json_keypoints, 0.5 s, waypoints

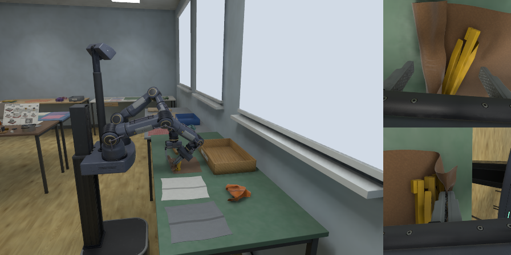R 457 -124 46, -72 -1 -70, -70 0 72, 2. L 465 -13 45, 2 -14 -99, 100 1 2, 110. Base. Camera 312 -1622 688, 17 95 -25, 99 -17 0
{"right": {"points": [542.6, -122.8, 129.7, 464.4, -124.0, 38.0, 448.9, -124.0, 53.8]}, "left": {"points": [463.1, 4.0, 163.7, 530.2, -12.9, 46.1, 400.2, -13.8, 43.9]}, "base": [0.0, 0.0, 0.000]}

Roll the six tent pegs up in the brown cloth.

{"right": {"points": [542.7, -122.8, 129.5, 465.0, -124.0, 37.2, 448.4, -124.0, 54.3]}, "left": {"points": [463.2, 3.4, 150.5, 530.2, -13.5, 32.8, 400.2, -14.4, 30.7]}, "base": [0.1, 0.3, -0.001]}
